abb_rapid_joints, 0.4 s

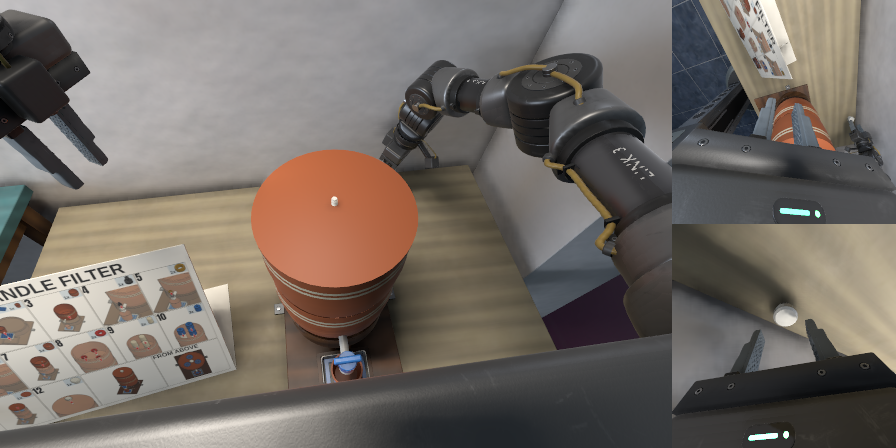R joints 81 16 -119 47 -46 15 85, 694 -227 66, 18 18 -97, -71 70 0, 58. L joints 143 35 -109 130 -71 40 -115, 382 221 471, 0 0 -100, 87 -49 0, 24. Torso joints 735. Base. Head -7 57. Camera 119 -9 717, 54 -7 -84, -13 -99 0
T_ROB_R: MoveAbsJ [80.6,15.7,-118.5,46.5,-45.6,15.3,85.3], vmax, fine, tool0;
T_ROB_R: g_MoveTo 58.0;
T_ROB_L: MoveAbsJ [142.9,34.6,-109.5,129.9,-70.8,40.3,-114.6], vmax, fine, tool0;
T_ROB_L: g_MoveTo 24.1;
Set_torso [734.8];
Set_base [0.0,0.0,0.0];
Set_head [-7.5,57.3];

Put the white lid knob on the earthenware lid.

T_ROB_R: MoveAbsJ [76.2,12.7,-119.2,39.6,-43.3,16.6,83.9], vmax, fine, tool0;
T_ROB_L: MoveAbsJ [142.9,34.6,-109.4,129.9,-70.8,40.3,-114.6], vmax, fine, tool0;
